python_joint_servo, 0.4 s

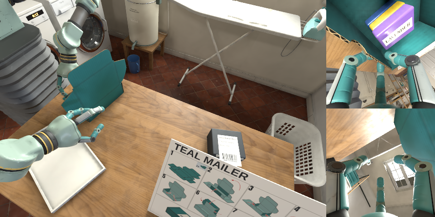R joints 75 38 -73 58 -63 74 50, 661 -146 988, 18 89 -41, -47 45 76, 64, tips 0 -39 146, 35 20 146, -35 20 147. L joints 100 22 -120 118 -115 38 74, 421 -37 873, 7 -51 -86, 94 -25 22, 19, tips 0 19 146, 16 -9 147, -14 -8 147. Torso joints 337. Base. Camera 962 -356 1466, -17 56 -81, 93 35 5
right.servo_j([1.316, 0.655, -1.267, 1.012, -1.100, 1.298, 0.871])
right.gripper.move(0.064)
right.move_thumb(0.000, -0.039, 0.146)
right.move_index(0.035, 0.020, 0.146)
right.move_middle(-0.035, 0.020, 0.147)
left.servo_j([1.745, 0.388, -2.089, 2.053, -2.008, 0.672, 1.291])
left.gripper.move(0.019)
left.move_thumb(0.000, 0.019, 0.146)
left.move_index(0.016, -0.009, 0.147)
left.move_middle(-0.014, -0.008, 0.147)
torso.move(0.337)
base.move(0.000, 0.000, 0.000)

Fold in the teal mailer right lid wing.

right.move_thumb(0.000, -0.040, 0.146)
left.servo_j([1.745, 0.388, -2.089, 2.054, -2.011, 0.673, 1.292])
left.gripper.move(0.006)
left.move_thumb(0.000, 0.012, 0.146)
left.move_index(0.009, -0.005, 0.147)
left.move_middle(-0.007, -0.004, 0.147)
